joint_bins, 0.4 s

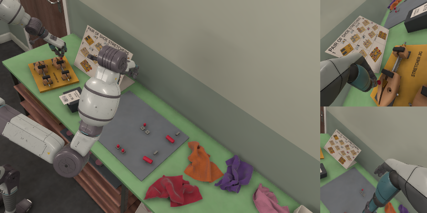R joints 30 67 47 108 75 -111 0, 465 -672 458, 0 0 -100, 100 0 0, 119, tips 21 -14 152, 30 130 154, 6 130 155. L joints 132 23 -142 94 -90 7 -172, 792 30 89, 19 4 -98, -46 89 -5, 0, tips 21 -50 153, 25 -66 155, 9 -54 87. Torso joints 484. Base. Camera -295 -1132 1303, 64 22 -74, 46 -88 13

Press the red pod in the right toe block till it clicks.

128 128 128 128 128 128 128 255 128 128 128 128 128 128 128 128 128 128 131 133 129 131 133 123 0 127 130 128 128 127 128 128 127 127 128 128 128 128
